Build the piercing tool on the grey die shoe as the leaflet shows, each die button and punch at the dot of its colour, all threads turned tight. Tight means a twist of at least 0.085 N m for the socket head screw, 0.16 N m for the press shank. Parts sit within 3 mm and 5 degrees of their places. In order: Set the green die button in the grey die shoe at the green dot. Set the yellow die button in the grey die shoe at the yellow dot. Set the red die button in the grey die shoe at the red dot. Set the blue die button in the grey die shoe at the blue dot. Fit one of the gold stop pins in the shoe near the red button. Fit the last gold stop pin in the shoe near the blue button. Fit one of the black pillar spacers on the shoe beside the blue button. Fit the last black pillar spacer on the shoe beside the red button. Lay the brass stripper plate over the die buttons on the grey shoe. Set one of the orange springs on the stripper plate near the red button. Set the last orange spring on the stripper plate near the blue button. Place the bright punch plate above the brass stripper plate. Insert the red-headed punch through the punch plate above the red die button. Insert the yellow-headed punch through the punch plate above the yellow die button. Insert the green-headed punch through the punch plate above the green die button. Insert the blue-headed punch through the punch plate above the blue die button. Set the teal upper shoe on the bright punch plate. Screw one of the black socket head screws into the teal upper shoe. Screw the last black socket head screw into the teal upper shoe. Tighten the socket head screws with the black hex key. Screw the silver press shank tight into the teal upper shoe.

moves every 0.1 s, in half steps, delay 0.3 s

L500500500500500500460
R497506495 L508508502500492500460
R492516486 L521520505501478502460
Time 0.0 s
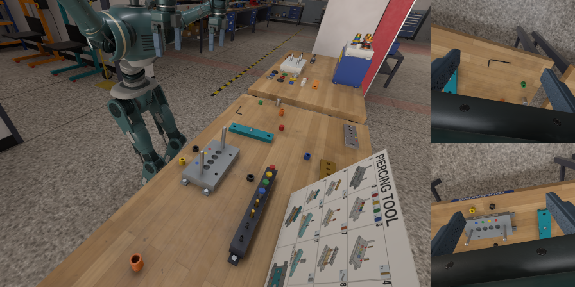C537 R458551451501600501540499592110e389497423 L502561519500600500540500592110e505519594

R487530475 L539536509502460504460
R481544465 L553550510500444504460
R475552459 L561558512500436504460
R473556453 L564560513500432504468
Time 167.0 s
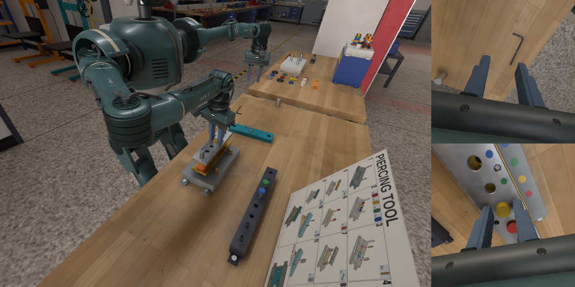C537 R506610399501600501426500567028e460556337 L549590494500600500402500522035e520548563

R567492455
R578496442497500499500
R579504435
R575512432497500499504
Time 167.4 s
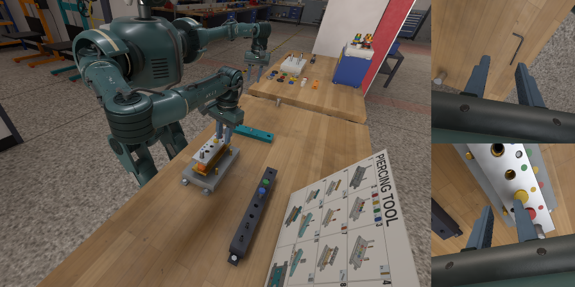C537 R514606394500600501426499567028e461555338 L549590494500600500402500522035e520548563

R571518430e519498515
R569522426
R566526428
R560532434497500499500
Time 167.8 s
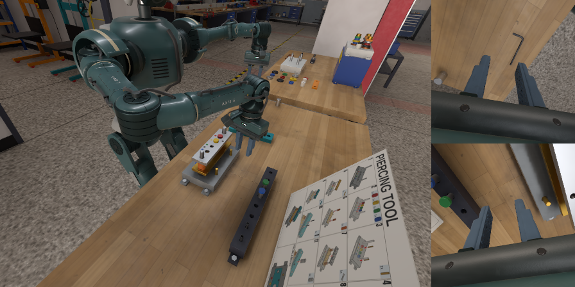C537 R530607381500600501426500567032e464555340 L549590494500600500402500522035e520548563

R544532451
R529528469
R512518484
hold
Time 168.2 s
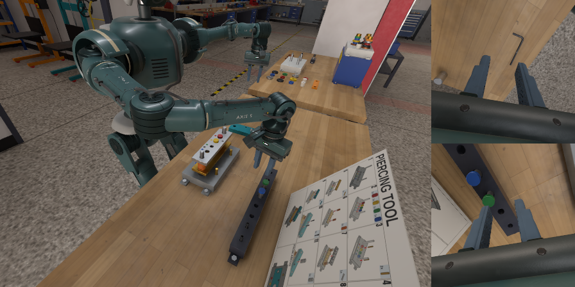C537 R543613366499600500426499567032e470556344 L549590494500600500402500522035e520548563

hold
R500500500
hold
R503510501
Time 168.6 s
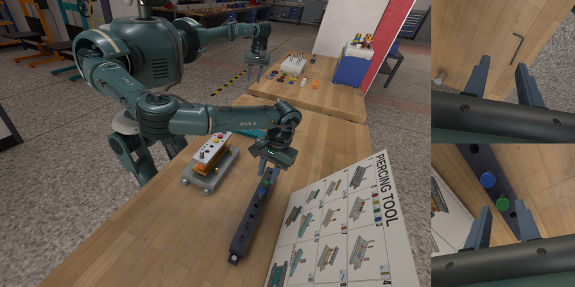C537 R546616364500600500426500567032e472558347 L549590494500600500402500522035e520548563

R503520501
R501526502
R500522500
R500512500
hold
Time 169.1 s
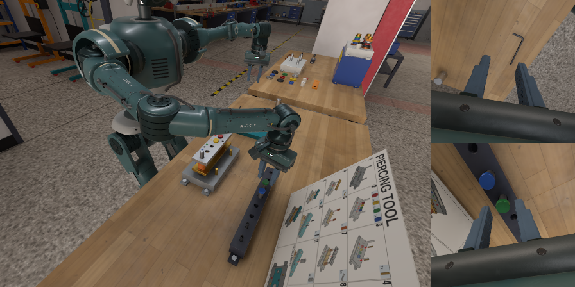C537 R546619364500600500426500567032e472559347 L549590494500600500402500522035e520548563

hold
R500500500500498500477
hold
hold
hold
